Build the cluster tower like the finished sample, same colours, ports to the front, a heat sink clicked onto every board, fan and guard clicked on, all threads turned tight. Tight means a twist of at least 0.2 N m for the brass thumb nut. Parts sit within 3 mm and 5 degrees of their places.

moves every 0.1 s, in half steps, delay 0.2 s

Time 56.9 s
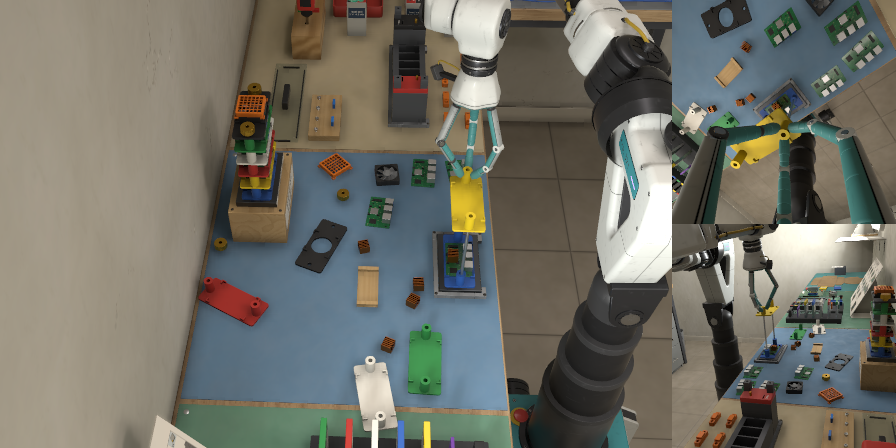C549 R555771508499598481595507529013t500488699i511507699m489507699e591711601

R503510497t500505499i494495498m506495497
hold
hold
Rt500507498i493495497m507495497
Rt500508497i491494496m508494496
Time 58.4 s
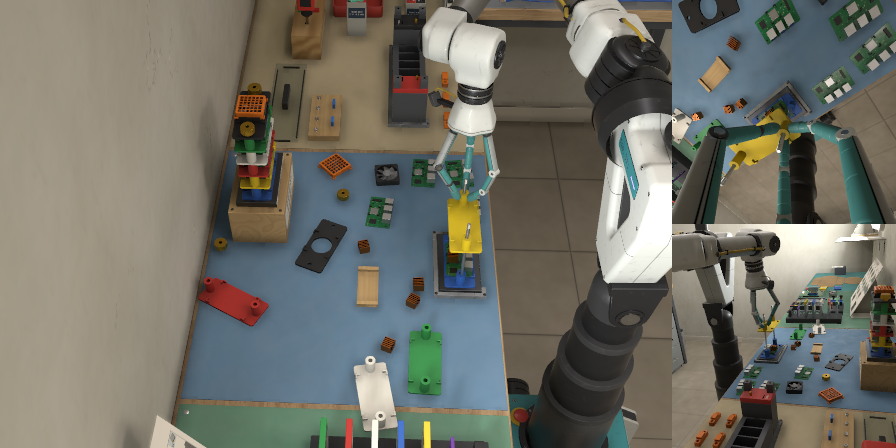C549 R555788508499598481595507530013t500487699i511506699m489507699e593716601

R503562497t500508497i491494496m508494496
R503546497t500509497i491493496m509493496
R501532496
R501516496t500508497i492494497m507494497
Rt500506498i495496498m504496498
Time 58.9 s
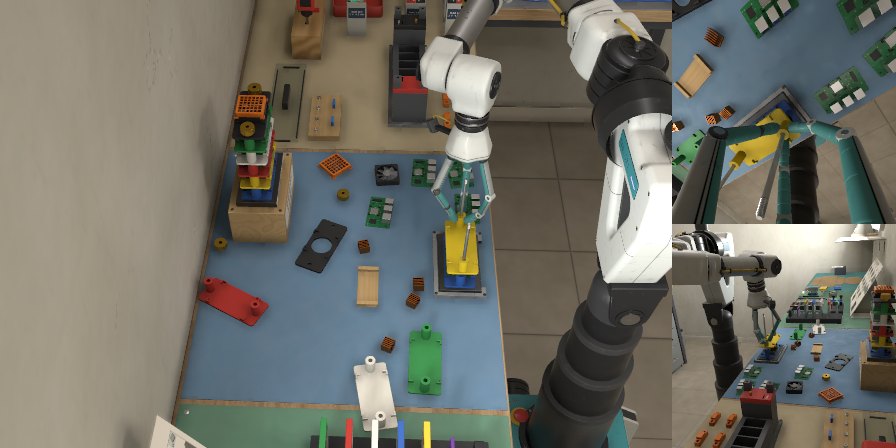C549 R556803508499598481595507529012t500487699i511506698m489506698e591720601

hold
Rt500507498i494495497m506495498
Rt500508498i492494497m508494497
R503500497t500506498i493495498m506495498
Rt500502499i498498499m502498499
Rt500499500i501500500m499500500
Rt500499500i501501500m499501500
Rt500498500i502501500m498501500
Rt500498500i502501500m497501500
R500498498t500495500i504502500m496502500
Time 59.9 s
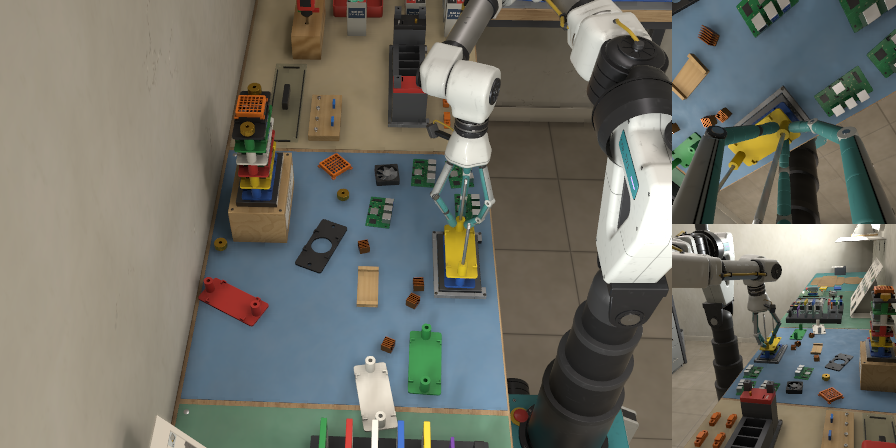C549 R556805508499598481595507529017t500485699i513507699m488507698e591721601

Ri504503501m496502501
Rt500496501m497502501
Ri502501501
Rt500499500i501501500m499501500
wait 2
Rm499500500
hold
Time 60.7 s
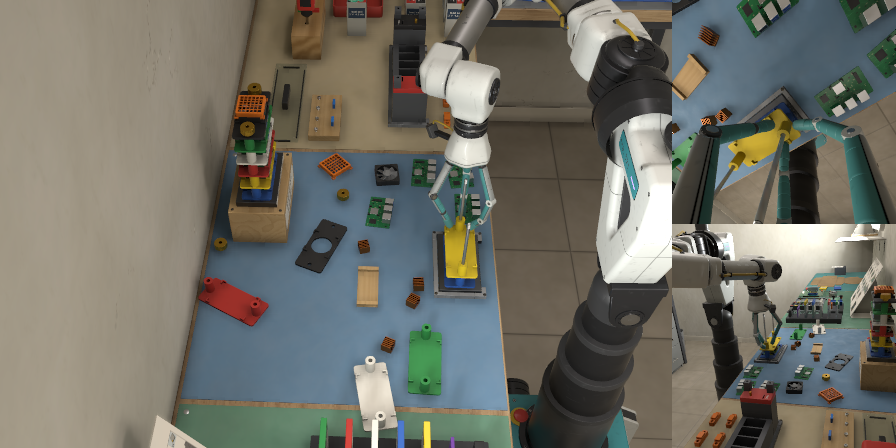C549 R555805508499598481595507529029t500479699i518511699m482510699e591721601

hold
R503478497
R503452497
R501418496
R503392497
R500374498
R500366498t500496500i503502500m497502500e516462502
R492370498500502498500e503456497
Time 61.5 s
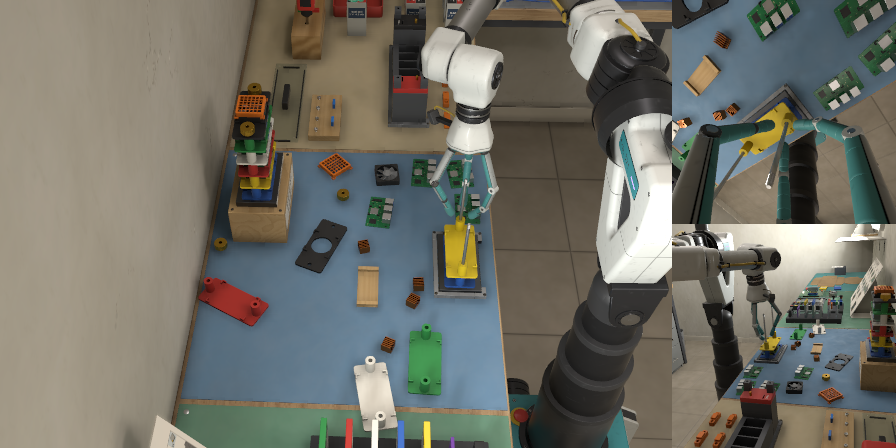C549 R555794508498598481595507529030t500479699i518511699m481510699e593718601

R476386496i503501500e487460493
R447444491505506497500e458470486
R419506485507510496500e433486480
R410562472511516497500e408494465
R415588459513520497500e397504459
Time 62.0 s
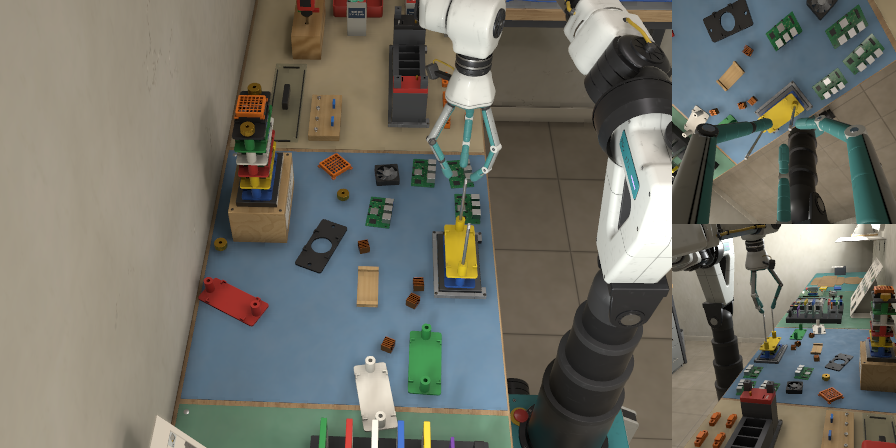C549 R552770508498598482596507528037t500475699i522512699m478512699e589709600

R435602445513520499500e391510447
R452606435515522499500e386510435
R468608427515522499500
R480610421515520499500
R493604418510518500500
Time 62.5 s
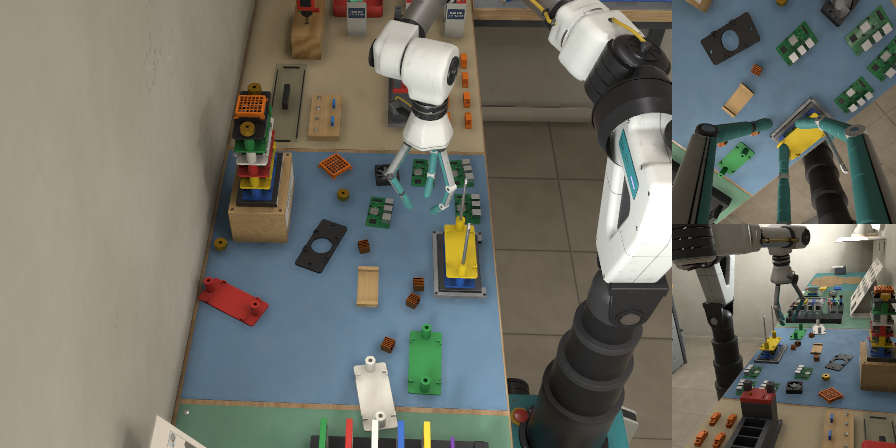C549 R535787500500600490599501515037t500475699i522512699m478512699e565709589

R504598423508516500500
R511580437506512501500
R513562456
R508536475
hold
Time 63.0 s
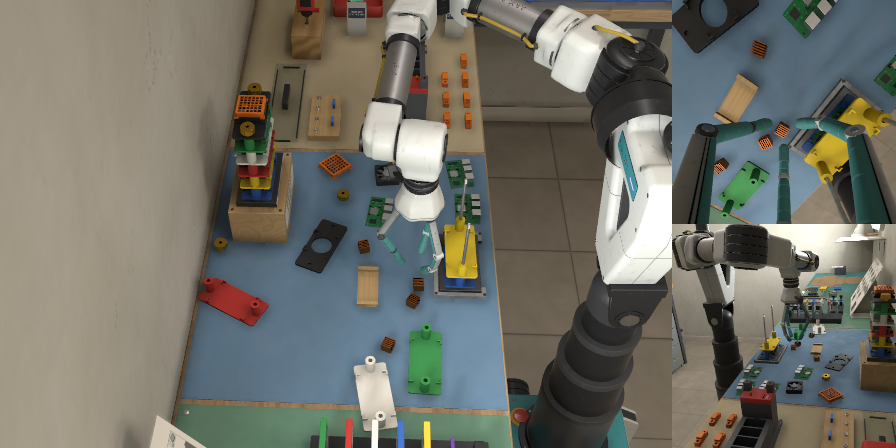C549 R533810485501600499600499502037t500475699i522512699m478512699e542716570

hold
R502498499500500500500
hold
hold
R503508497e500496500
R503520497502500500500e497502497
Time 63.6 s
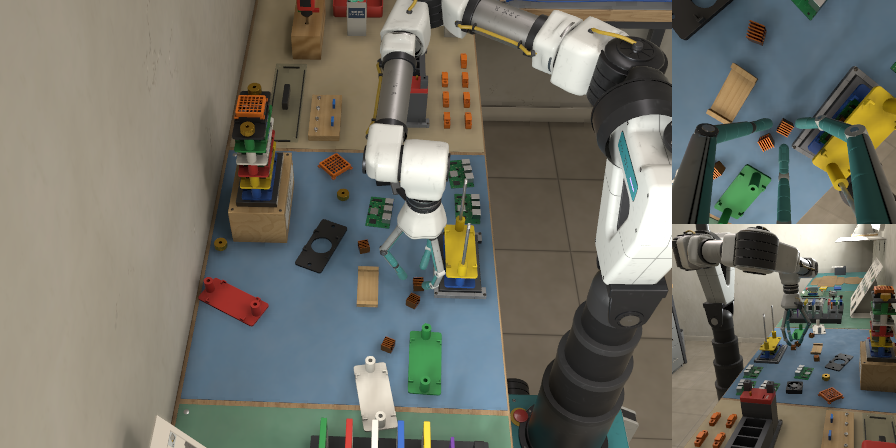C549 R533814482500600500600500501037t500475699i522512699m478512699e540718567

R503528497e497510497
R503528497
hold
R502508499
hold
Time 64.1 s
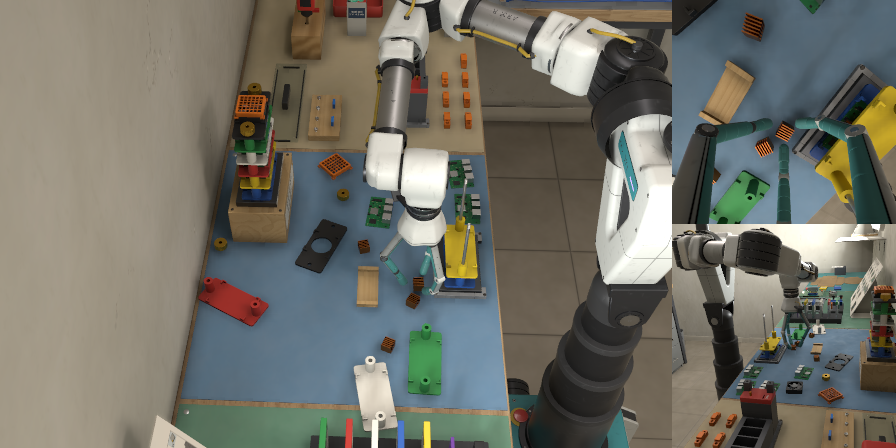C549 R534818482500600500600500501037t500475699i522512699m478512699e539720566

hold
Rt500504500i496498500m504498500
hold
Rt500504500i496498500m504498500
Rt500504500i496498500m504498500
Rt500504500i496498500
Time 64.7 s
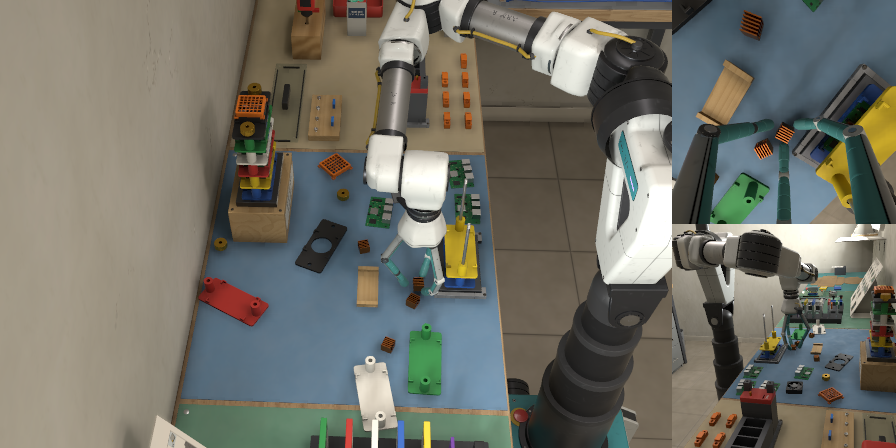C549 R534820482500600500600500501032t500477699i520511699m481511699e538720566

Rt500504500i496498500m504498500
Rt500504500i499500500m499500500
Rt500504500i500501500m499500500
Rt500504500
Rt500499500i499499500m501500500
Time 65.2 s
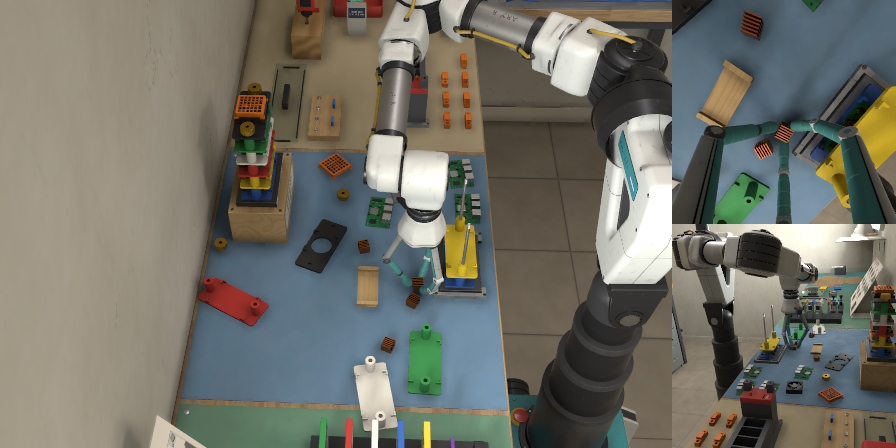C549 R534820482500600500600500501021t500485699i515509700m484509700e538720566

Rt500503499i493495498m507497498
Rt500508497i487492495m513493496
Rt500512496i484491494m516491494
Rt500510496
hold
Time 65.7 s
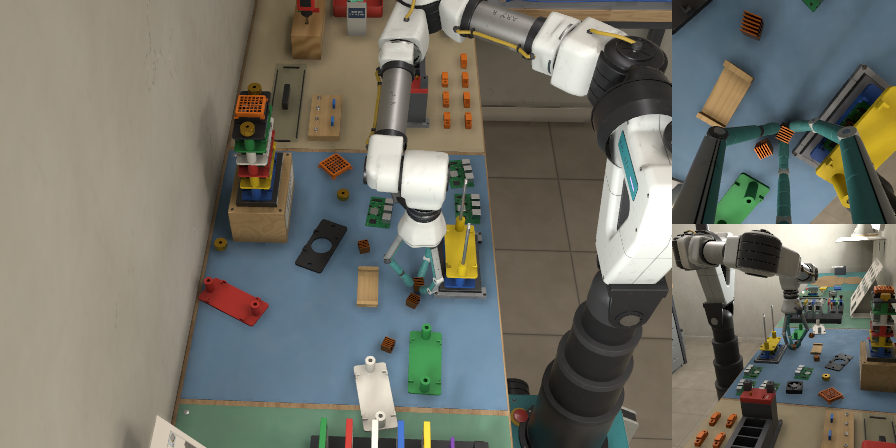C549 R534820482500600500600500501018t500487699i514507700m485508699e538720566

hold
R497482503i485493494
R489468512
R472460539500502500500
R457464566
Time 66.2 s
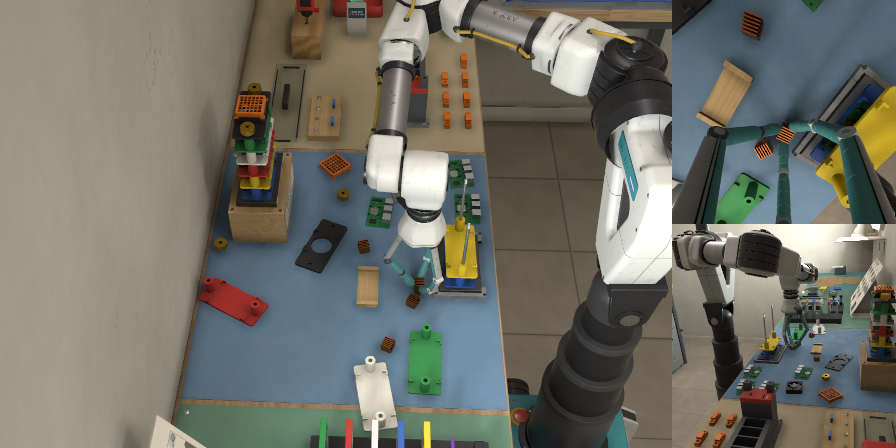C549 R534819482500600500600500501015t500489698i513507699m485508699e539720566

R448470595500504500500
R451476608500504500500
R464480617500506500500m516493494e591488582
R480482619
R506484619500506500500
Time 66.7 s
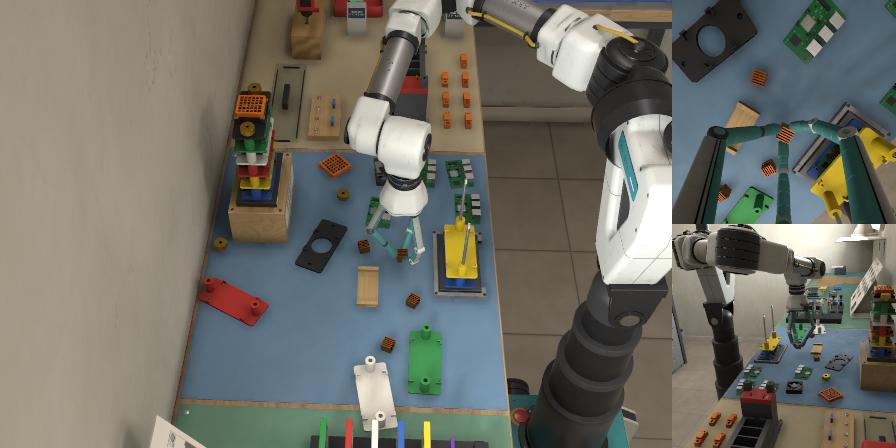C549 R525812497501600500600499499015t500489698i513507699m485508699e550717578

R534488613502506500500
R564494600502506499500
R587498583502506499500
R604500562
R615504544500504500500t500508498i484494494
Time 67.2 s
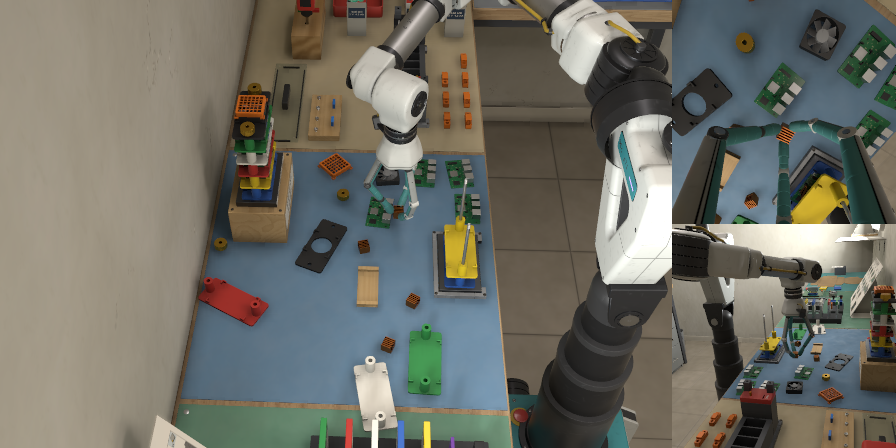C549 R527810522501600500600499495015t500489698i513507699m486508699e573717594

R619510529500504498500
R614516515500504498500
R591520506
R564520499
R535514498
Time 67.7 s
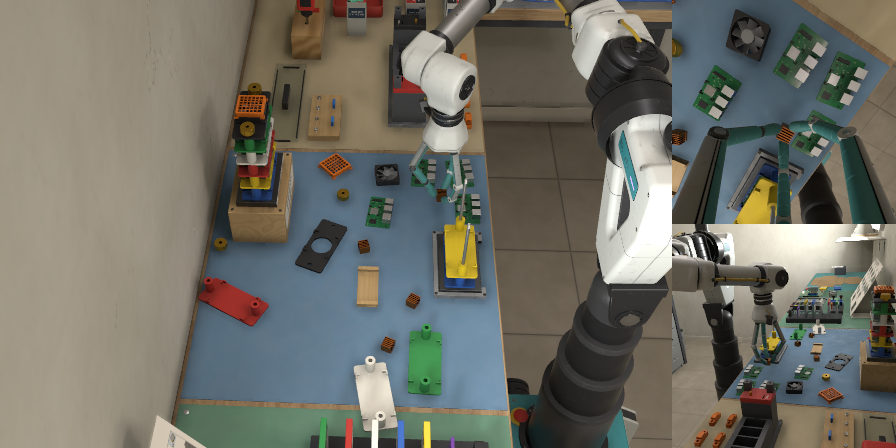C549 R548811531501600500600499492015t500489698i513507699m485508699e599721603

hold
hold
hold
R503508497
R505518497
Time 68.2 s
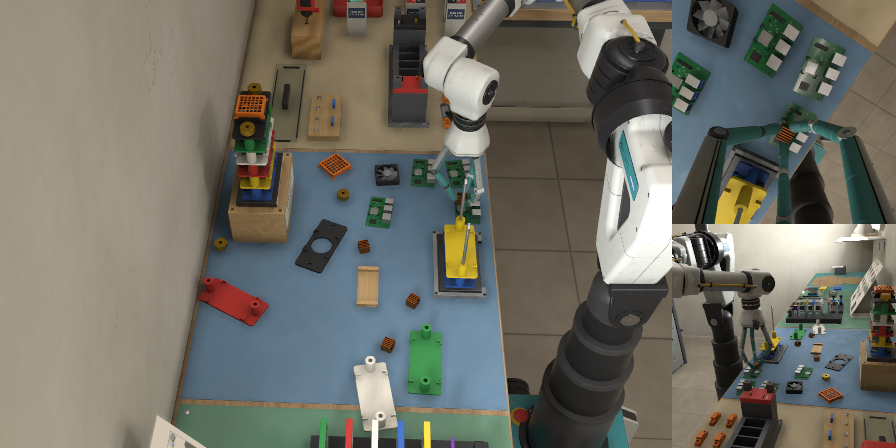C549 R559815532502600500600498491015t500489698i513507699m485508699e605722604

R505524497m517493493
R503520497
hold
R501504496
hold
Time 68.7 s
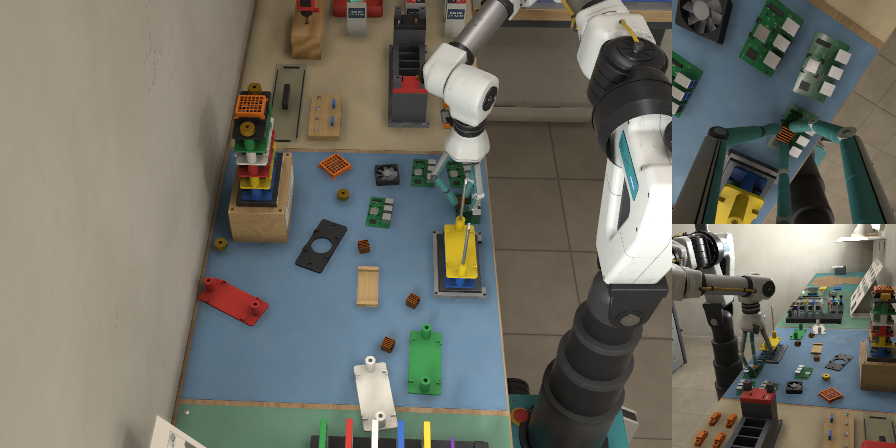C549 R559819532502600500600498491015t500489698i513507699m486508699e605723603

hold
Rt500504499i491497498m508497498
Rt500501500i499500500m500500501
Rt500499500i501500500m499500500
Rt500498500i501501500m499500500
Rt500497500i501501500m499501500
R502498499t500497500i502502500m498502500
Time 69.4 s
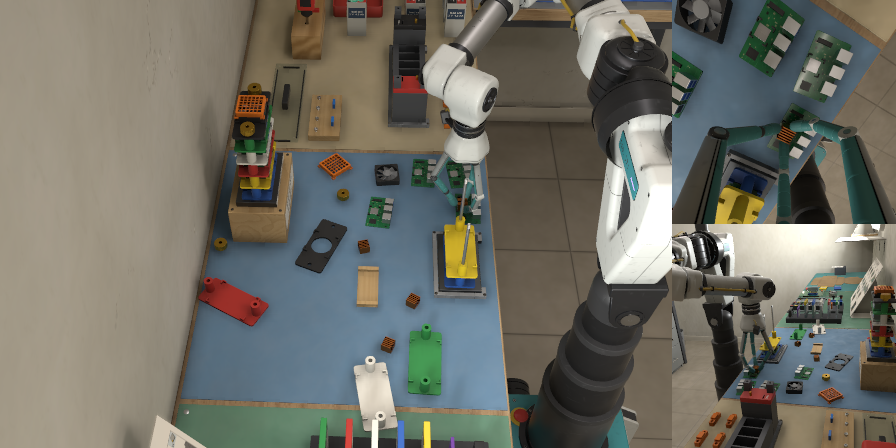C549 R559819532502600500600498491018t500489699i515508699m484509699e604723603

Rt500497500i502502500
Rt500496500i501501500
Rt500496501i501500500
Rt500496501
hold
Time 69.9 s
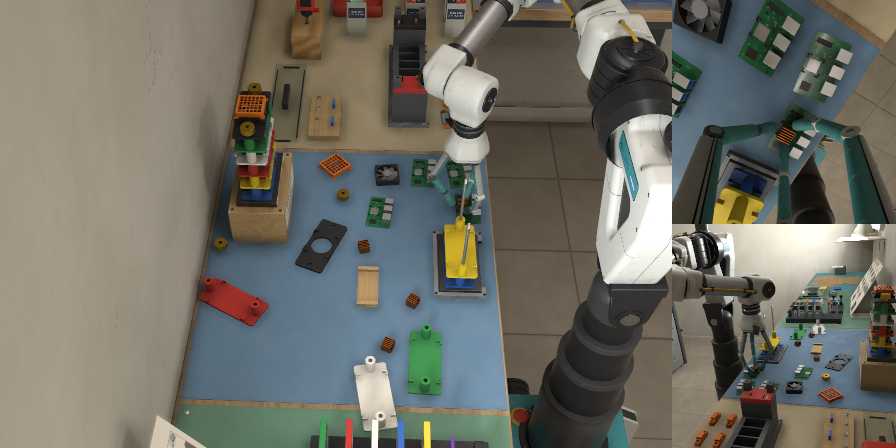C549 R559819532502600500600498491026t500483699i517510699m482511699e604723603

hold
R503488497i500501500
R507480498500500502500
R507472496
R509474496499500504500
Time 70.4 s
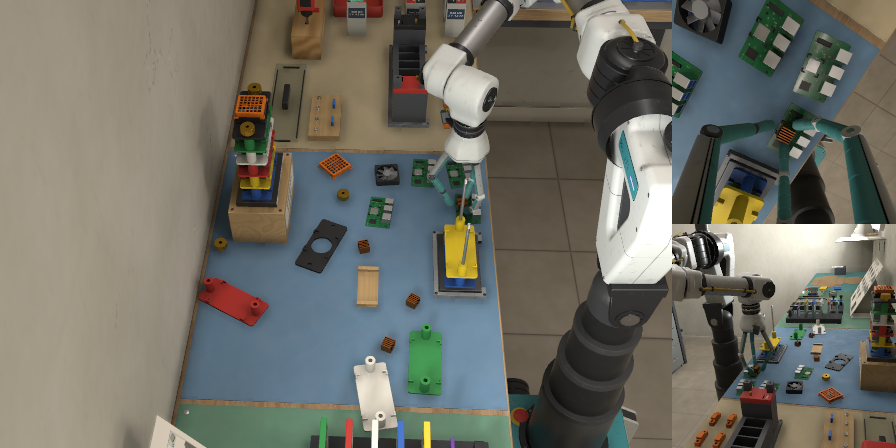C549 R560818532502600500600498491028t500480699i518510700m482511699e604723603

R505480497
hold
hold
hold
Rt500503500i498498500m502499500
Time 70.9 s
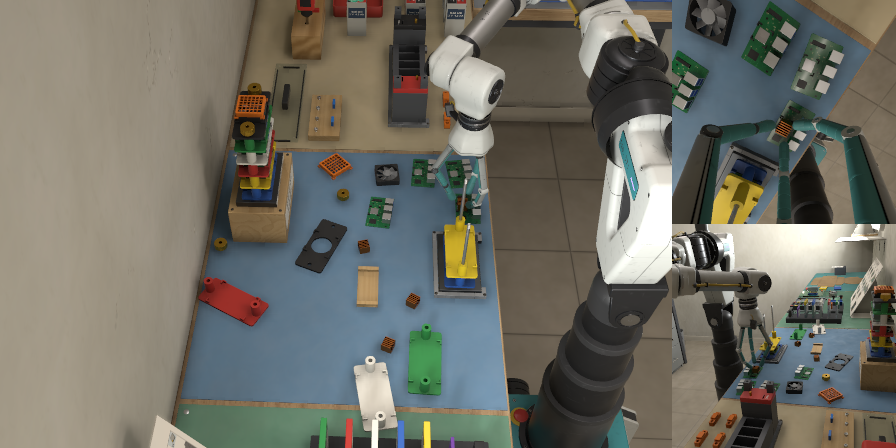C549 R560814532500600499600500491029t500480699i518511700m482511699e608723604

R503498497t500505500i496497500m504498500
Rt500505500i496497500
Rt500505500i496498500m503498500
Rt500505500i496498500m503498500
Rt500505500i496498500m503498500
Rt500505500i496498500m503498500
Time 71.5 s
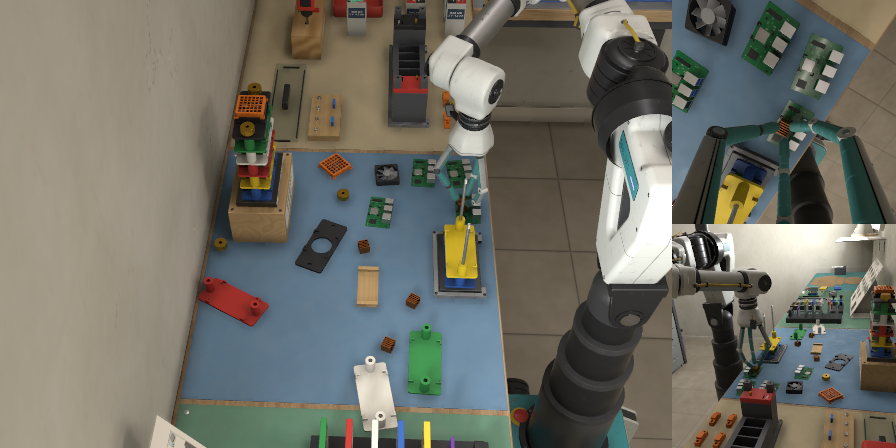C549 R560814532500600499600500491016t500487699i513507700m486508699e608723604

Rt500505500i496497500m503498500
Rt500505500i496497500m503498500
Rt500505500i496497500m503498500
R500500498i495498500m503498500
R500506498m504498501
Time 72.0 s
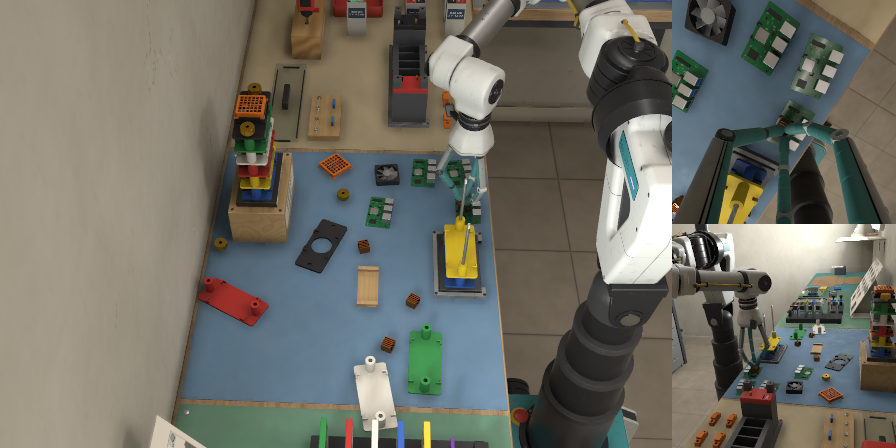C549 R560814532500600499600500491002t500495700i507504700m491505699e608723604

R500514498i496497499m504498500
R503520497m505497500
R501524496t500506498i493495497m505497497
R500532498t500512495i485491494m513493494
R500536498t500518493i478487490m520488490
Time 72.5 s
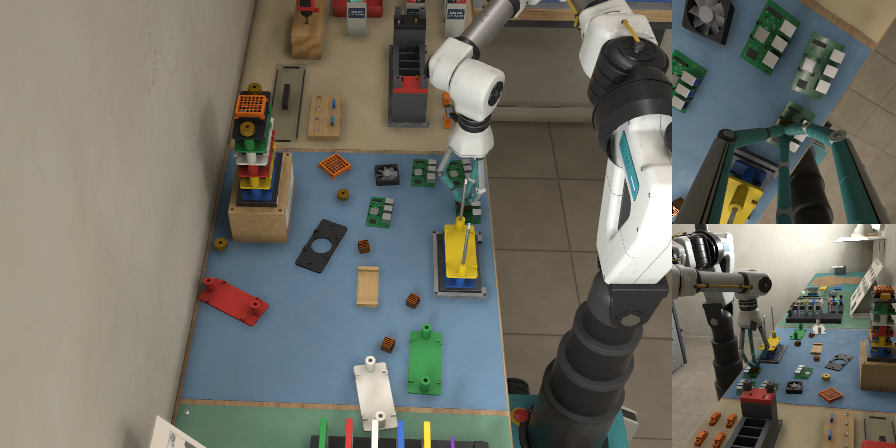C549 R560815532500600499600500491000t500495700i505504700m494504700e608723604

R503536497t500518493i477485490m520487490
hold
hold
R511522497
R519508496500498498500
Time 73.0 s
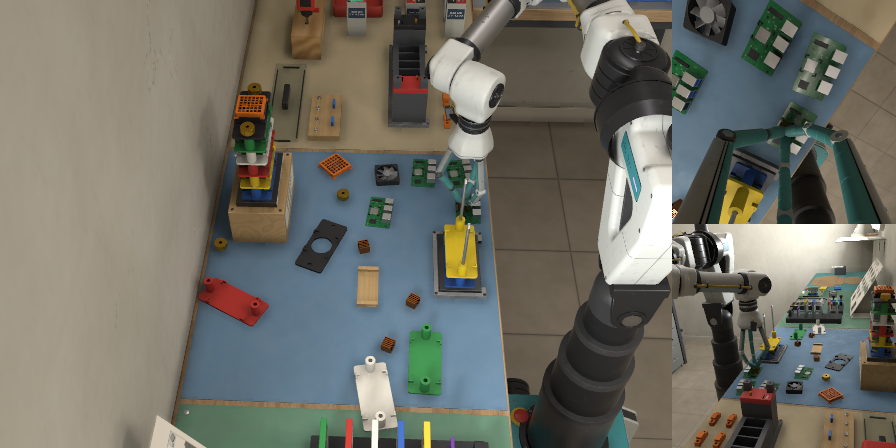C549 R560816532499600500600501491000t500498698i504504698m495504698e607723604

R526494496
R530484495499496496500
R522484495499498498500
Rt500517493i479487489m519489491
R503494497t500503497i492494495m507495496
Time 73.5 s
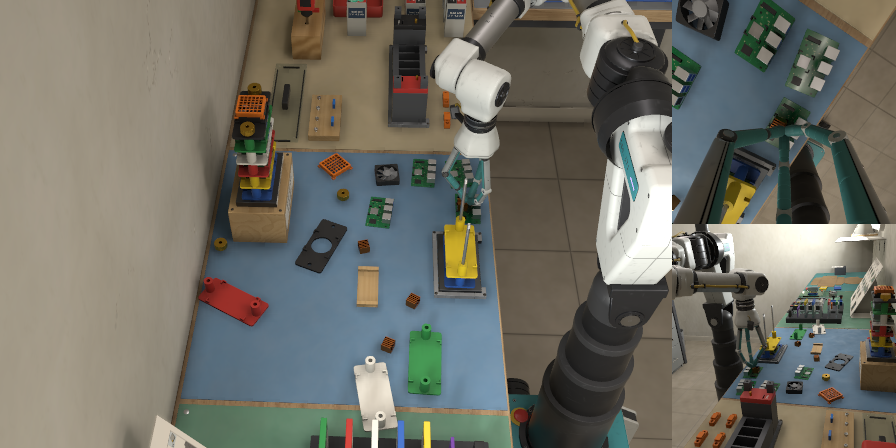C549 R563815531500600500600500493000t500497699i504503700m495503698e610723604

Rt500478501i516508500m484509501
Rt500462501i533518500m469518501
Rt500465501i533519502m469518502
Ri519511500
hold
